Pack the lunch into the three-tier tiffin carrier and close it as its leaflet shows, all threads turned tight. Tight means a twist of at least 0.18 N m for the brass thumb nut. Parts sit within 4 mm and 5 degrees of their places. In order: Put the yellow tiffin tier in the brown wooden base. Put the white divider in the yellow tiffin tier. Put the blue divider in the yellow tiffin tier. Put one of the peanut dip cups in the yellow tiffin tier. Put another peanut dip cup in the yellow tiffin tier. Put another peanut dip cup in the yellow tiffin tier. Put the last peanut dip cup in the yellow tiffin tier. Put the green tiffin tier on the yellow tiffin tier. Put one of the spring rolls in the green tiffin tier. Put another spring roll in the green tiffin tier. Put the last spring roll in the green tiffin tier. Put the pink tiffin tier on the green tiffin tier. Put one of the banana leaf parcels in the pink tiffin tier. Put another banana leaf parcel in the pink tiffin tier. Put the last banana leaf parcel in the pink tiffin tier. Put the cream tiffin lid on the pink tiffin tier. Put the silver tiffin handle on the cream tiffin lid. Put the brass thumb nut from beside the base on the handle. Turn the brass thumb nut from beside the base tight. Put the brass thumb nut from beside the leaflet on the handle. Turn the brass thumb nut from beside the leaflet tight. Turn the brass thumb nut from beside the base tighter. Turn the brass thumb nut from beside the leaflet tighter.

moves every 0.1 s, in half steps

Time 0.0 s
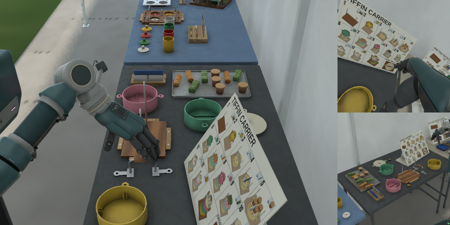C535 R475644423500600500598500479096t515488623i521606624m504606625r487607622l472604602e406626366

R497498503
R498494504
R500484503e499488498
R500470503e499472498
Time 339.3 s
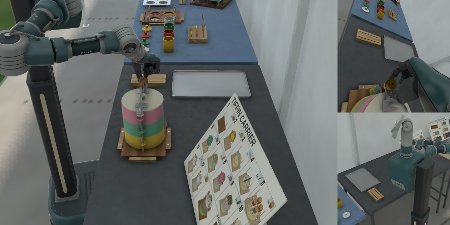C535 R477662539500600501552499586009t510529625i521564626m506544573r491540565l479540559e394608482

Rt510511496i495490496
hold
Rt502497500i497504500
Rt501494500i499506501
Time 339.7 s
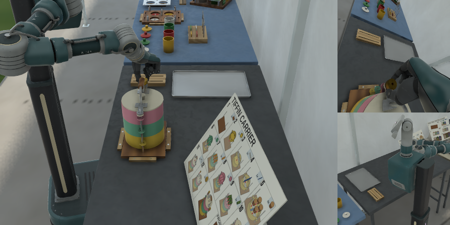C535 R477662539501600501552499586013t515527624i515566625m506544573r491540565l479540559e394608482

Rt499495500i501506501
Rt493497500i506503500
Rt487502500i513498500
Rt484507500i515494500
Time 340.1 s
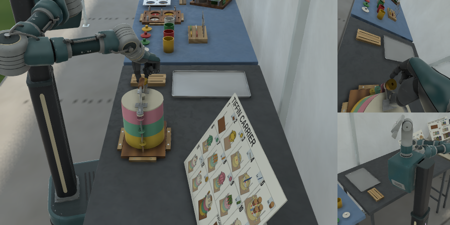C535 R477662539501600501552499585018t506524625i524569626m506544573r491540565l479540559e394608482

Rt488509500i511492500
Rt497510500i504491499
Rt506512499i496488497
Rt510513498i493487496
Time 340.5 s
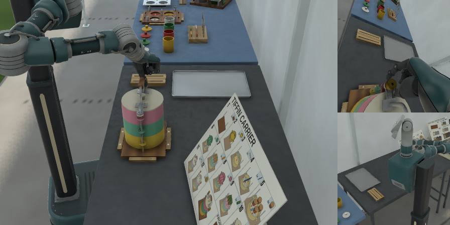C535 R477662539501600501552499585001t500535625i530559625m506544573r491540565l479540559e394608482

Rt511507499i494491497
hold
Rt510506499i494493497
Rt511506498i493493497
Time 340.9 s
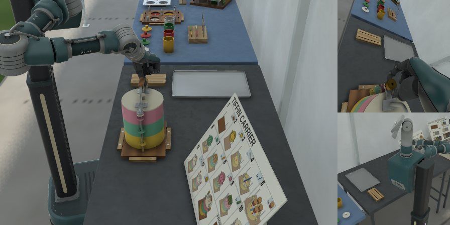C535 R477662539500600501552499585004t503533624i527560625m506544573r491540565l479540559e394608482

Rt512507498i493493497
Rt512508497i493492496
Rt512510497i494491497
Rt511511497i494490497
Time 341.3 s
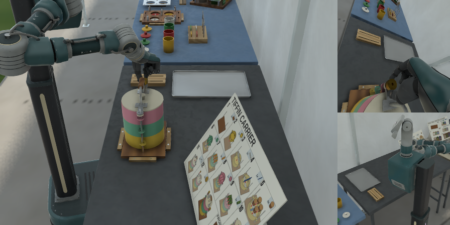C535 R477662539500600501552499586011t510529624i519564626m506544573r491540565l479540559e394608482

Rt510512497
Rt504499500i497502500
Rt502496500i499505500
Rt501495500i500506500
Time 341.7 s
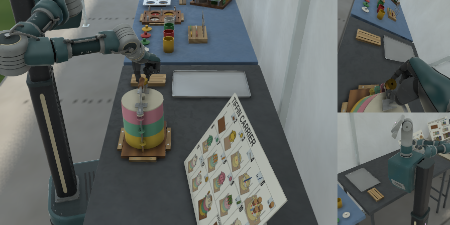C535 R477662539501600501552499585016t514526625i515568626m506544573r491540565l479540559e394608482

Rt497497500i504504500
Rt489500500i510500500
Rt484505500i514494500
Rt485508499i514492500
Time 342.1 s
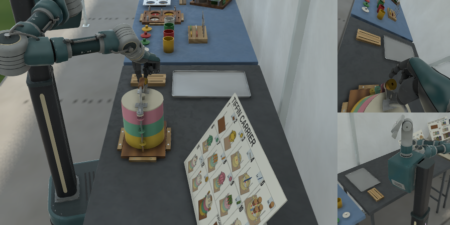C535 R477662539501600501552499585015t502526625i527568626m506544573r491540565l479540559e394608482

Rt493509499i507491499
R500500503t503511499i499490498
Rt509513499i493487497
Rt511509500i493490498
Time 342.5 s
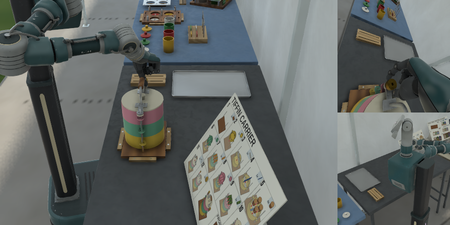C535 R477662539501600501552499585002t500535624i530559625m506544573r491540565l479540559e394608482

Rt510506500
Rt511506499
Rt511507498i494492496
Rt512507498i493492496
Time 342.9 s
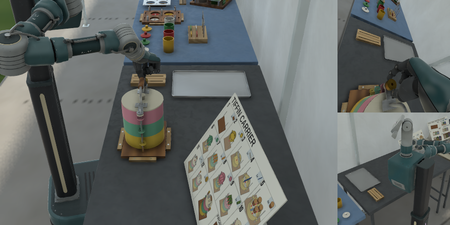C535 R477662539500600501552499586006t504532624i527561626m506544573r491540565l479540559e394608482

Rt512508497i492492496
Rt512509497i493491496
Rt511511497i494490497
Ri496489497
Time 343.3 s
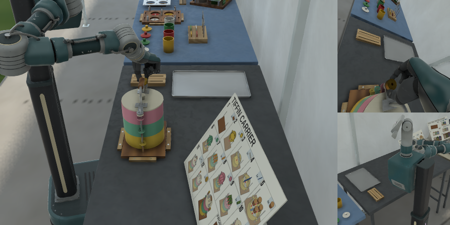C535 R477662539501600501552499586011t513529625i518565626m506544573r491540565l479540559e394608482

Rt503499500i496502500
Rt501496500i498504500
Rt501494500i499506500
Rt499496500i502504500
